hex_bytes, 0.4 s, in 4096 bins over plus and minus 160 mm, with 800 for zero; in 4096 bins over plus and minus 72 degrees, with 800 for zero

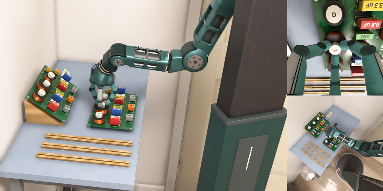R -98 897 1403, 0 100 1, 81 1 -59, 22, tips 0 -19 153, 17 10 153, -18 10 153. Base. Camera 949, 4 52 85, 100 -7 0

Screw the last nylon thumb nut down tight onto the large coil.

8068078067F87FDBE7F9C8008EE7726D6753739925751735800800800
